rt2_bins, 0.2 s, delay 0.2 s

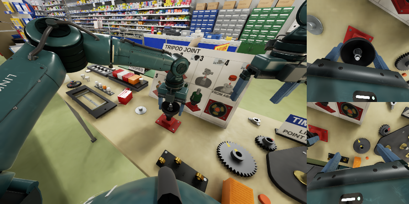R 398 -278 232, 0 0 -100, 0 -100 0, 110. L 465 -32 95, 1 0 -100, -33 -94 -1, 84. Base. Camera 112 9 422, 77 8 -63, 10 -99 0

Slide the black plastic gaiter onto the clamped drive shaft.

0 128 128 128 128 128 128 0 128 128 126 129 127 127 80 128 128 128
